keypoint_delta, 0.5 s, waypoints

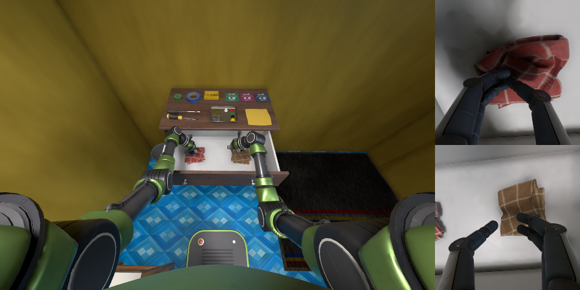R 121 781 527, 1 93 38, 100 -1 -1, 31, tips 0 -25 146, 12 23 146, -12 23 146. L -182 873 545, 1 100 8, 99 0 -17, 0, tips 0 3 144, 12 -4 145, -12 -3 146. Base. Head 0 54. Camera 883, 0 81 58, 100 0 0

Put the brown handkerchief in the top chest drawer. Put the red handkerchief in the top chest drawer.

R500500500505500500496500500t500500500i500500500m500501500 L496500481499501496498501493t500492496i500505498m500507496 B500500500
